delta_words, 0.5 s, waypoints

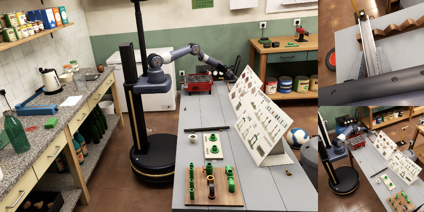R 659 872 2180, 75 65 -11, -14 -1 -99, 24. Base. Camera 914, -5 44 90, 99 10 0

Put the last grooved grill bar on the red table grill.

R left 31 up 76 away 3 tipaway 0 close 24 B500500500
